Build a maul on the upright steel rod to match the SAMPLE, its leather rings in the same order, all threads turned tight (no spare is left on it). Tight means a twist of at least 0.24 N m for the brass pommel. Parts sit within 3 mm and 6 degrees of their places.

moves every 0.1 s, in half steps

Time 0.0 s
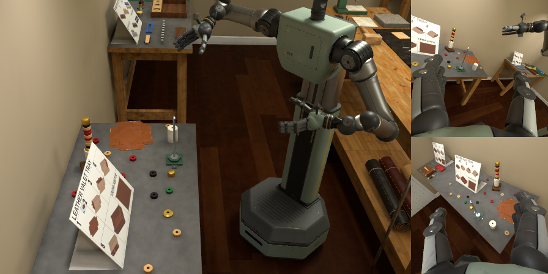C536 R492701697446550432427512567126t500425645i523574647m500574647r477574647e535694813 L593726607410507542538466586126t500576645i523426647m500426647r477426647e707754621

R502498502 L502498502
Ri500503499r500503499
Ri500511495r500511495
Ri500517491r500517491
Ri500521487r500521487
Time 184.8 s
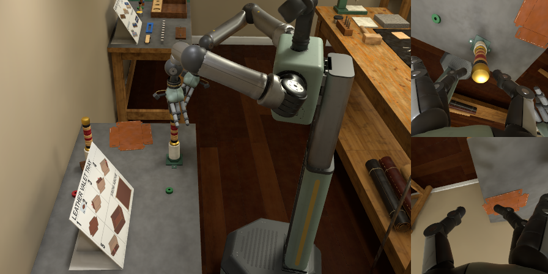C536 R484778723460591505487500401054t500464645i523603629m500535646r477601631e568679759 L476757646499600500450500587048t500534644i523399631m500468646r477398630e499657580

L504498498500390500500i500498498e492524498
L504498498500392500500r500498498e498506502
L502498498500390502500e498506504
L502498498500392502500i500497497e500500506
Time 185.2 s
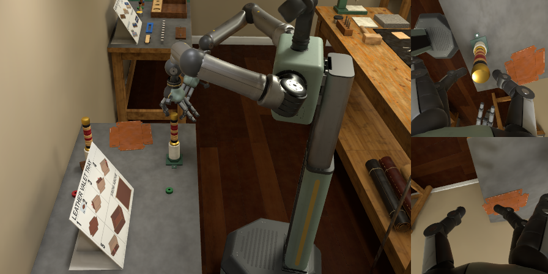C536 R484778723460591505487500401054t500464645i523603629m500535646r477601631e568678759 L477756646499600500403500522048t500534644i523399631m500468646r477399631e498660579

L502500498500392500500e500502506
L502498498500390500500e502498506
L502498498500392502500e500504504
L502498498500392502500e500502504
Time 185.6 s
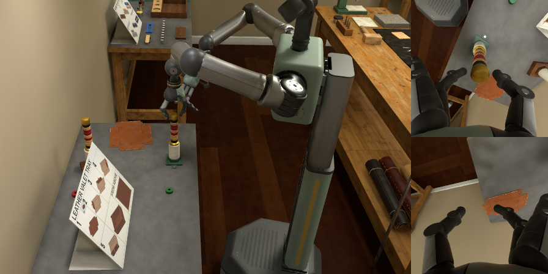C536 R484778723460591505487500401054t500464645i523603629m500535646r477601631e568679759 L477756647499600500418499443048t500534644i523399631m500468646r477399631e498660580

L502498498500390500500e502496506
L502498498500392500500e500502506
L502498498500390502500e500502504
L500500496500390502500e498506502
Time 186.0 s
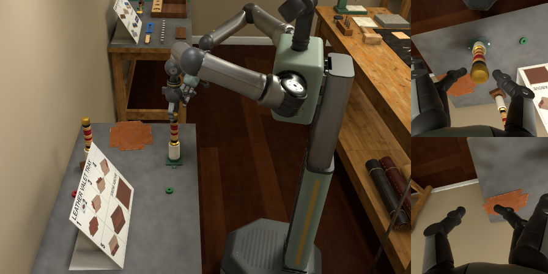C536 R484778723460591505487500401054t500464645i523603629m500535646r477601631e568679759 L476756647499600499486499401048t500534644i523399631m500468646r477399631e498659580

L500498496500392502500e498506502
L502498496500390500500e498508502
L502498496500390500500e502498504
L502498498500392502500
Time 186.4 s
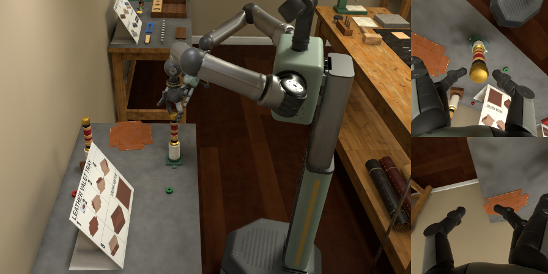C536 R484778723460591505487500401054t500464645i523603629m500535646r477601631e568679759 L476756646500600499564500423048t500534644i523399631m500468646r477399631e498660580

L502498498500390502500e494518498
L502500496500398502500
L502500496500436502500
L502500498502478500500
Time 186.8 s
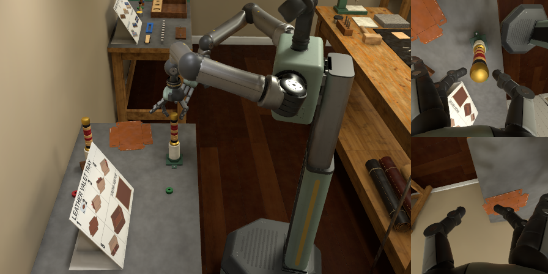C536 R484778723460591505487500401054t500464645i523603629m500535646r477601631e568678759 L476757646500600500596500472048t500534644i523399631m500468646r477399631e497664579

L502498498
hold
L502498498500502500500t500499500i500498498m500501500r500498498
Lt500496500m500504500
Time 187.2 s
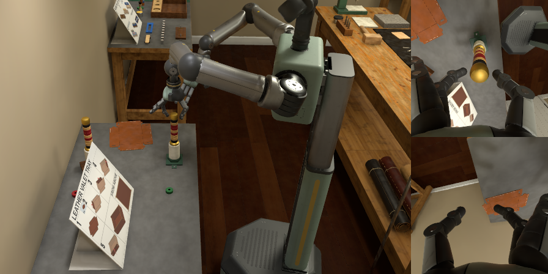C536 R484778723460591505487500401054t500464645i523603629m500535646r477601631e568678759 L476757647500600500596500472048t500534644i523400631m500469646r477400631e497664579

L502498496500504500500
Lt500496500m500504500
L502500498500502500500t500496500m500504500
L502500498500504500500t500496500m500504500
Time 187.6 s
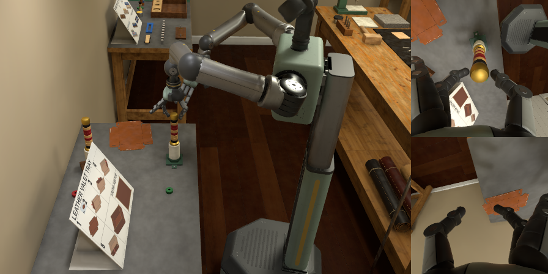C536 R484778723460591505487500401054t500464645i523603629m500535646r477601631e568678759 L476757646500600500595500470038t500530645i523400631m500474646r477400632e497664579

Lt500496500m500504500
L502498498500504500500t500496500m500504500
Lt500496500m500504500
L502498496500502502500t500496500m500499500
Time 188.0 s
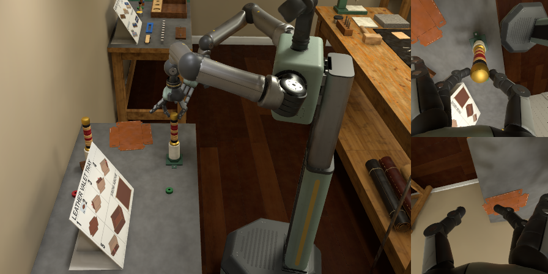C536 R484778723460591505487500401054t500464645i523603629m500535646r477601631e568678759 L476757647500600500594500467032t500526645i523400631m500476647r477400632e497664579

L502498496500506502500t500496499i500498498m500507498
L502498498500518500500t500487496i500501500m500522492r500501500
L502500498500536498500t500479492i500503503m500535484r500503503e504490508
L502498498500566500500t500476490i500505504m500536482r500506504
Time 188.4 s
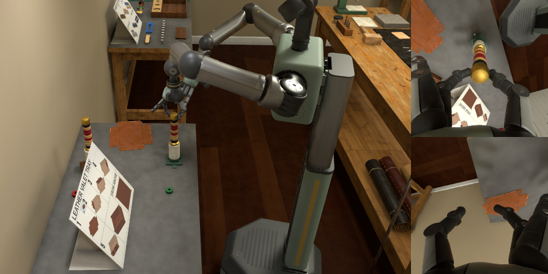C536 R484778723460591505487500401054t500464645i523603629m500535646r477601631e568679759 L476757647500600500586500448028t500525644i523404635m500478646r477404635e497662579

L504498498500592500500t500475490i500505504m500536482r500505504
L504498498500606498500i500505504r500506504e510474512
L504498496500608498500i500505503r500507504
L504498498500610500500r500505503
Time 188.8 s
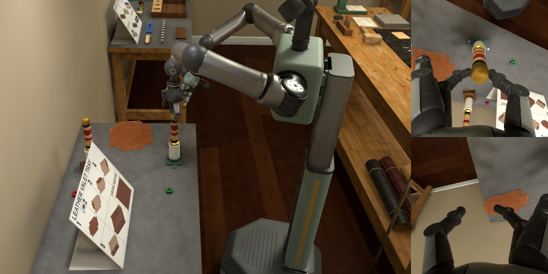C536 R484778723460591505487500401054t500464645i523603629m500535646r477601631e568679759 L476757647499600500523500403028t500524644i523410639m500478646r477412640e499657581

L504498498500608498500i500503502r500506503e513474514
L502498496500608498500i500506503r500507504
L502498496500608500500
L502498498500608500500i500504502r500506503e515474517
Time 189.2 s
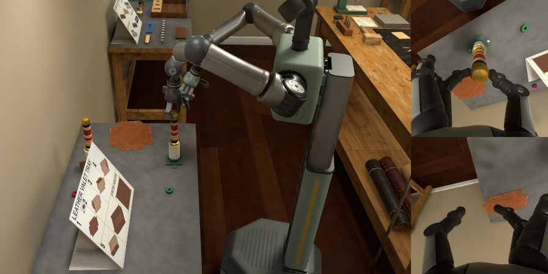C536 R484778723460591505487500401054t500464645i523603629m500535646r477601631e568679759 L476757647499600500444500417028t500524644i523416642m500478646r477418644e502651583

L502498496500608498500i500505502
L504498496500608498500e508488510
L504498496500608500500i500505502r500502501e500504502
L502498496500610500500e500502502
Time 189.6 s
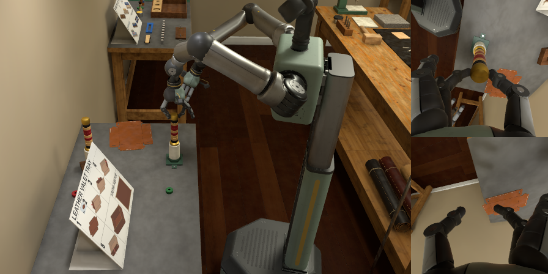C536 R484778723460591505487500401054t500464645i523603629m500535646r477601631e568679759 L477757646500600500401500483028t500524644i523421644m500478646r477422645e504648585

L502498496500608500500e500502504
L502498496500610500500e496506502
L502498496500610498500e498504504
L500498498500610498500e500502506
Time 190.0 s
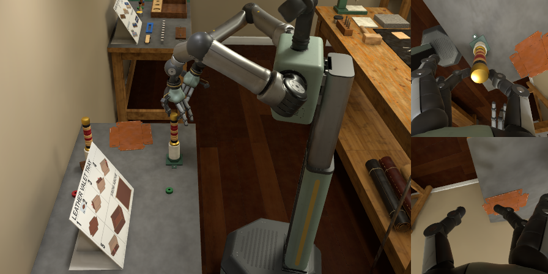C536 R484778723460591505487500401054t500464645i523603629m500535646r477601631e568678759 L476757646500600500421500562028t500524644i523422645m500478646r477422645e504648585

L502498498500608500500e498506502
L502498496500608500500e500504504
L502498496500608500500e500502506
L500498496500610500500e500502506
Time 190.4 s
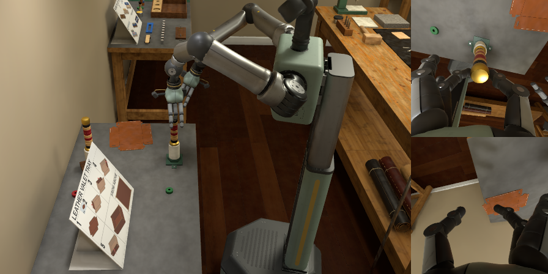C536 R484777723460591505487500401054t500464645i523603629m500535646r477601631e568679759 L476757646499600500491500600028t500524644i523422645m500478646r477422645e504648585

L500498496500608498500e500502506
L500498496500608498500e500504506
L502498498500608500500e498504506
L502498498500608500500e502498508
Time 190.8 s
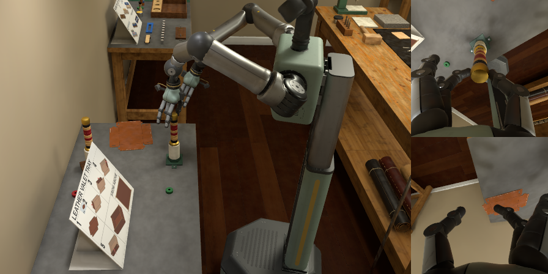C536 R484777723460591505487500401054t500464645i523603629m500535646r477601631e568679759 L476757646500600500567500574028t500524644i523422645m500478646r477422645e504648585

L502498498500610500500
L502498498500608500500
L502498498500600500500
L502498498500562500500
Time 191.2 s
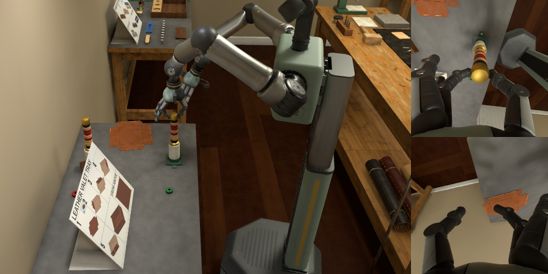C536 R484778723460591505487500401054t500464645i523603629m500535646r477601631e568679759 L476757646500600500600500508028t500524644i523422645m500478646r477422645e507643588

L500496498500522500500
hold
hold
hold
L502498496500498500500t500487496m500519493
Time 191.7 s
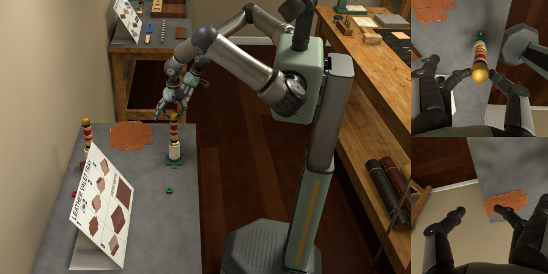C536 R484778723460591505487500401054t500464645i523603629m500535646r477601631e567679759 L476757646500600500600500504028t500524644i523422645m500478646r477422645e508643589

Lt500500499m500501500
L502498498500496500500t500501500m500499500
L502498498500494502500
L502498498500482502500t500501500
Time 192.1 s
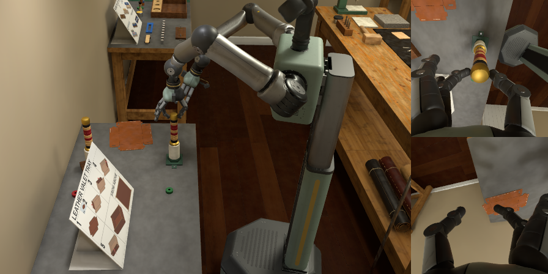C536 R484777723460591505487500401054t500464645i523603629m500535646r477601631e568679759 L476757646500600500600500507033t500526644i523422645m500476646r477422645e508643589

L502498496500466500500m500500499
L502500496502436500500t500504500i500498499m500495500r500498499
L502498496502408500500t500508500i500488494m500491500r500487493
L502498496500396500500t500508500i500483491r500483490
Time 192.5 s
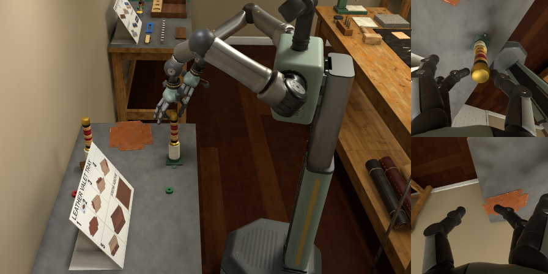C536 R484778723460591505487500401054t500464645i523603629m500535646r477601631e567679759 L476757646500600500586500551040t500530645i523418643m500472646r477419644e505646585

L504500496500394502500t500504500i500484490m500496500r500483489
L506500498500396502500i500489492r500488491
L504498498500396500500r500491493
L502498498500394500500i500496497m500500501r500494495
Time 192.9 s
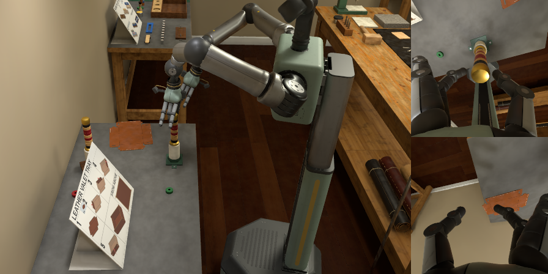C536 R484778723460591505487500401054t500464645i523603629m500535646r477601631e568679759 L476757646500600500523500597048t500534644i523404635m500468646r477401632e501652582

L504500496500392500500i500496497
L504500496500394502500i500496497
L504498498500394502500i500496496
L504498498500394500500e492524500
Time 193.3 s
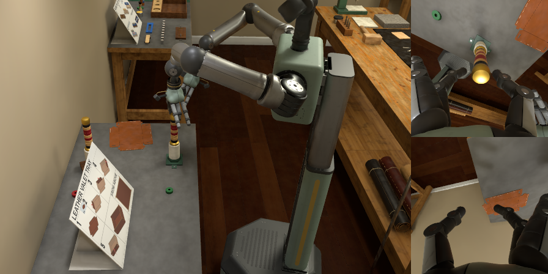C536 R484778723460591505487500401054t500464645i523603629m500535646r477601631e568679759 L476757646499600500446500584048t500534644i523400632m500468647r477398629e498659579

L502498498500394500500e496514506
L502498500500394502500e500504506
L502500500500396502500i500499499e500502508
L502498498500394500500e500502506
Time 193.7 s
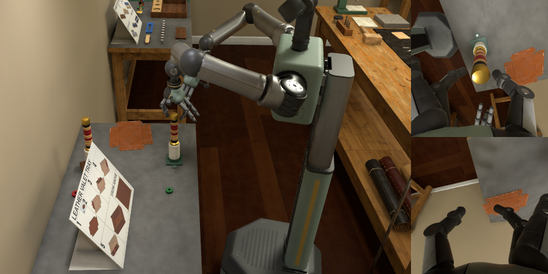C536 R484778723460591505487500401054t500464645i523603629m500535646r477601631e568679759 L476757646499600500402499520048t500534644i523398629m500468647r477398629e498660580

L502498498500392500500e500502506
L502498498500394502500e500504504
L502498498500394502500e502496506
L502500496500392500500
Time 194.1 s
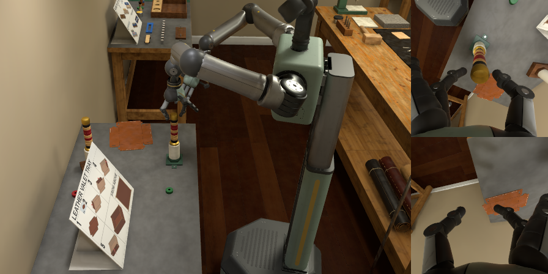C536 R484778723460591505487500401054t500464645i523603629m500535646r477601631e568679759 L476757646499600500419499442048t500534644i523398629m500468647r477398629e498660580

L502498498500402500500e500502504
L502500496500440500500
L502498498500480500500
hold
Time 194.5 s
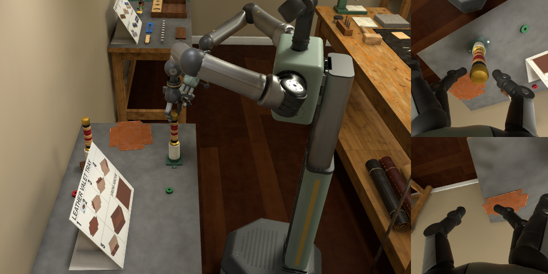C536 R484778723460591505487500401054t500464645i523603629m500535646r477601631e568679759 L476757647500600499454500411048t500534644i523398629m500468647r477398629e498660580

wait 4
L502500496
hold
hold
hold
Lt500497501m500504500
L502498498500502502500t500496501m500506500
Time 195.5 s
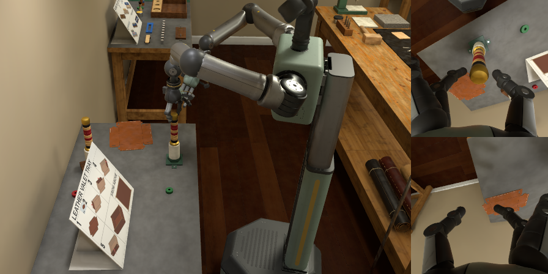C536 R484778723460591505487500401054t500464645i523603629m500535646r477601631e568679759 L476757646500600499453500411047t500534645i523398629m500469647r477398629e498660580

L502498498500504502500t500495500
Lt500495500m500506500
L502498498502502500500t500494500m500506500
L502498498502504500500t500495500m500506500
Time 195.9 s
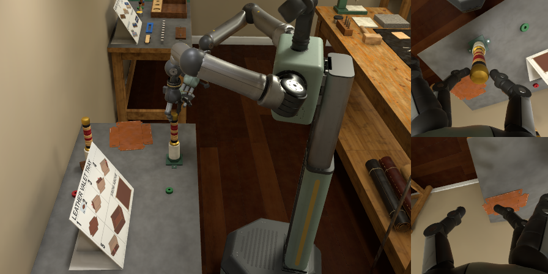C536 R484778723460591505487500401054t500464645i523603629m500535646r477601631e568679759 L476757647499600500452500413035t500528645i523398629m500476647r477398629e498660580

L502498498500504500500t500495500m500501500
L502498498500504500500t500496499m500507498
Lt500487496i500503503m500522492r500504504e502494508
L502498496500506500500t500478491i500505505m500535483r500506505
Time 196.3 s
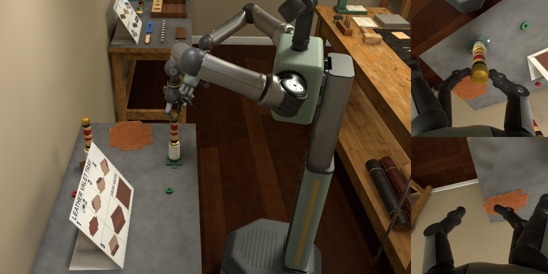C536 R484778723460591505487500401054t500464645i523603629m500535646r477601631e568678759 L476757647500600500449500414030t500525645i523398629m500478647r477398630e498659580

L502498496500518500500t500475489i500506505m500538480r500506505
L502498496500534500500t500474489i500506505r500506505
L502496498500564500500i500506505r500506505
L502496498500592500500t500475490i500507505r500507505
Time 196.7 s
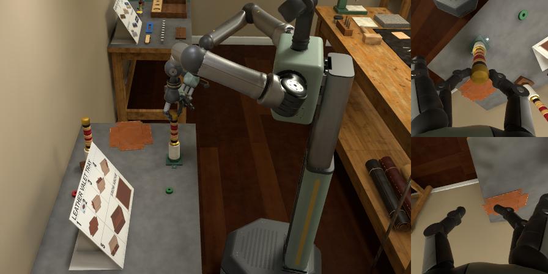C536 R484778723460591505487500401054t500464645i523603629m500535646r477601631e568678759 L476757647500600500427500432028t500524644i523405635m500479646r477405636e499657581

L502496496500604500500e513474516
L502496496500608500500i500505504
L502496496500606500500i500506503r500504502
L502496496500608500500i500505503r500505503e515474519
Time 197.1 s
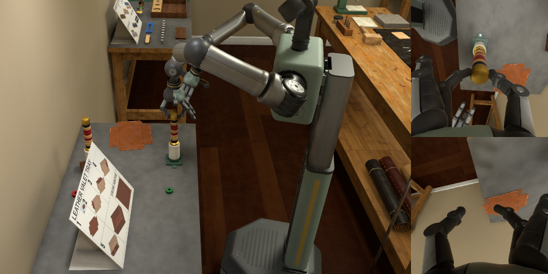C536 R484778723460591505487500401054t500464645i523603629m500535646r477601631e568679759 L476758646499600500400499505028t500524644i523412640m500479646r477412640e502652583

L502496498500606498500
L502496496500606498500i500504502r500505502e506490512
L502496496500604500500e500500502
L502496496502604500500e500502502
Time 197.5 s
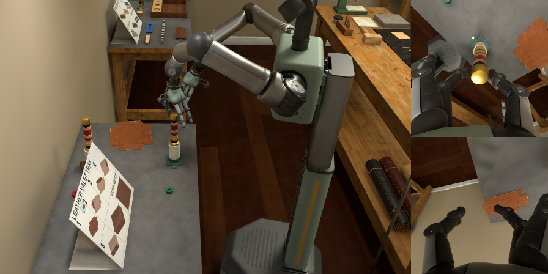C536 R484778723460591505487500401054t500464645i523603629m500535646r477601631e568678759 L476758646500600500434500575028t500524644i523417643m500479646r477418643e504648585

L502496496500594500500i500503501r500504502e498506502
L502496496500578500500
L502496498500560500500i500503501
L502496498500542500500e500502506
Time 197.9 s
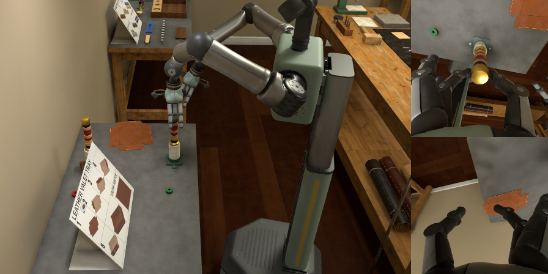C536 R484778723460591505487500401054t500464645i523603629m500535646r477601631e568678759 L476758646500600500488500599028t500524644i523421644m500479646r477422645e504647585

L502496498500522500500
hold
L502496496500502500500
hold
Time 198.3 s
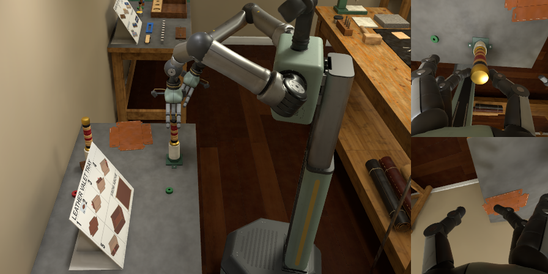C536 R484778723460591505487500401054t500464645i523603629m500535646r477601631e568678759 L476758646500600500498500600028t500524644i523422645m500479646r477422645e504648585

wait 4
L504494496
hold
hold
L502494498500540500500e498506504
L502494498500572500500
L502494498500552500500
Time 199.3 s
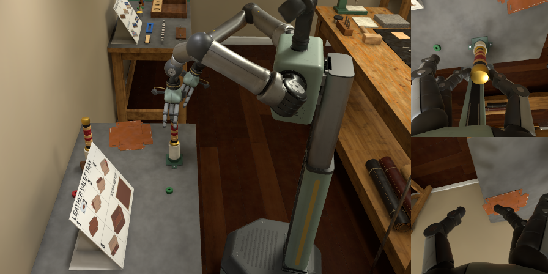C536 R484778723460591505487500401054t500464645i523603629m500535646r477601631e568679759 L476758646500600500524500597028t500524644i523422645m500479646r477422645e504648585

L502494496500518500500
L502494496500504500500
hold
L502494498500504500500
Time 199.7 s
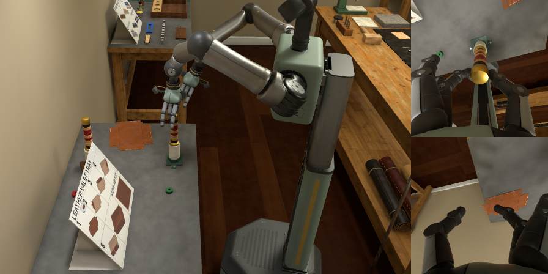C536 R484778723460591505487500401054t500464645i523603629m500535646r477601631e568678759 L476758646500600500532500595028t500524644i523422645m500479646r477422645e504647585

L502494498500514500500
L502494498500526500500e496508500
L504494498500534500500e494512496
L502496496500532500500
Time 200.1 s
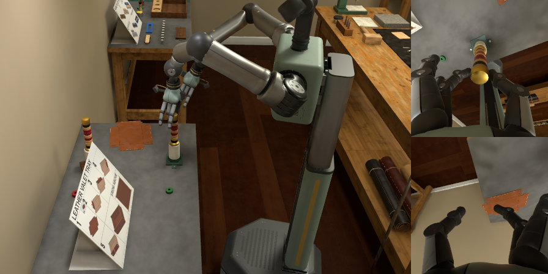C536 R484778723460591505487500401054t500464645i523603629m500535646r477601631e568679759 L476758646500600500546500589028t500524644i523422645m500479646r477422645e504648585

L502494496500520500500
hold
hold
hold
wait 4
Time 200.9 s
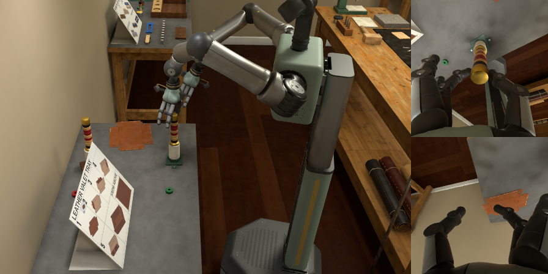C536 R484778723460591505487500401054t500464645i523603629m500535646r477601631e568679759 L476758646500600500553500585028t500524644i523422645m500479646r477422645e504648585

L504492498500516502500
L504492498500530502500
L502494498500536500500e500502506
L502494498500532500500e494512498
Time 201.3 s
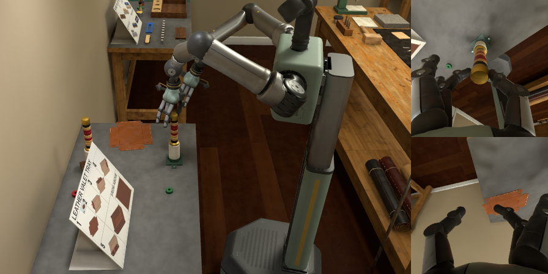C536 R484778723460591505487500401054t500464645i523603629m500535646r477601631e568679759 L476758646500600500566501575028t500524644i523422645m500478646r477422645e504647585

L502492496500520500500
hold
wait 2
Lt500487496m500521493
L502494498502500500500t500501500m500501500
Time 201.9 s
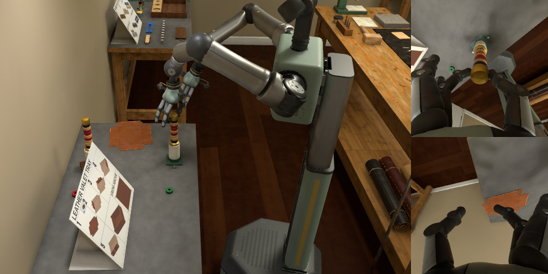C536 R484778723460591505487500401054t500464645i523603629m500535646r477601631e568679759 L476757646500600499572501570029t500525645i523422645m500478647r477422645e504648585

Lm500499500
L504494496500500500500
L504490496t500500499m500500499
L502482498m500500499
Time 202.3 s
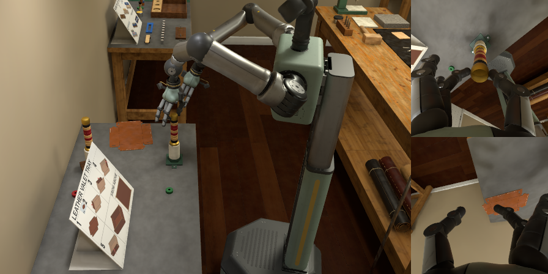C536 R484778723460591505487500401054t500464645i523603629m500535646r477601631e568679759 L476756646500600500571500570033t500527645i523422645m500476647r477422645e504648584

L502462496500500500500t500504500i500498499m500496500r500498499
L506446494t500509500i500488494m500490500r500487493
L514438489t500512500i500486492m500488500r500486492
L523438483t500513501i500486492m500488500r500486492
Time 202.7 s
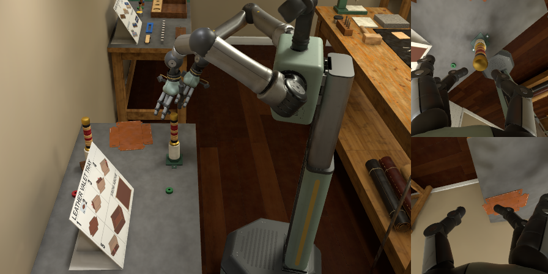C536 R484778723460591505487500401054t500464645i523603629m500535646r477601631e568679759 L477746645500600500571500570047t500533645i523412640m500468647r477413640e507642582

L533438473t500512501i500487491m500489500r500487491
L541440468t500508500i500490492r500490492
L537454471
L527468479i500497497r500496496
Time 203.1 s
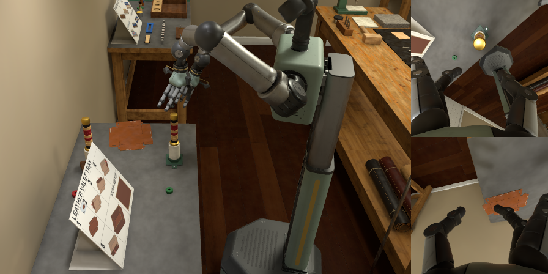C536 R484777723460591505487500401054t500464645i523603629m500535646r477601631e568679759 L484734640499600500571500570068t500544645i523401632m500458647r477401633e511634573

L514484487i500497498r500497498
hold
L500498498i500496496r500496496
Li500498498
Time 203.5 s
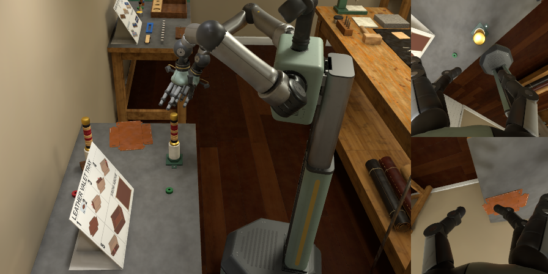C536 R484778723460591505487500401054t500464645i523603629m500535646r477601631e568679759 L486732639500600500571500570070t500545645i523399631m500458647r477399631e512632572

Lr500498498
hold
L504500498
L502502498
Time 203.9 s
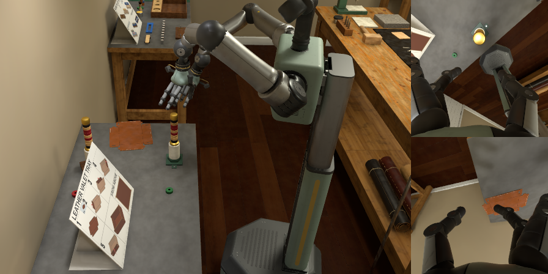C536 R484777723460591505487500401054t500464645i523603629m500535646r477601631e568679759 L486732639500600500571500570070t500545645i523398629m500458647r477397629e512632572

L502502498
hold
hold
hold
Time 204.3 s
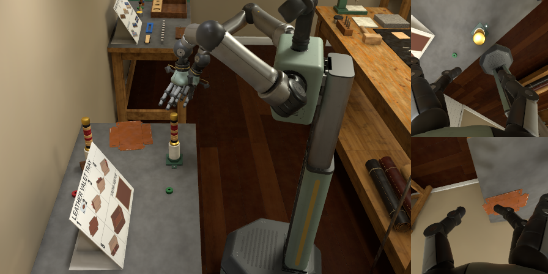C536 R484778723460591505487500401054t500464645i523603629m500535646r477601631e568679759 L486732639500600500571500570070t500545645i523398629m500458647r477397629e511632572

hold
hold
hold
hold
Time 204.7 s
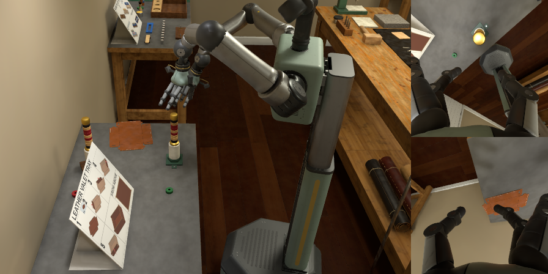C536 R484778723460591505487500401054t500464645i523603629m500535646r477601631e568679759 L486732639500600500571500570070t500545645i523398629m500458647r477397629e511632572

done
